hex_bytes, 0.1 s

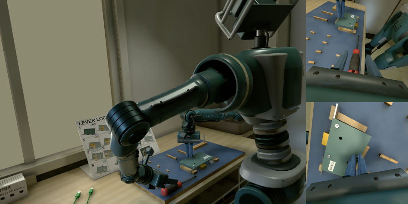R 153 494 1073, 0 100 0, -98 0 22, 7. L 33 473 820, 67 49 56, 64 0 -77, 50. Base. Camera 550, -1 19 98, 100 7 0

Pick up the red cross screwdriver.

7FB8038007F6807A78FFF8008008008008008008CA800800800
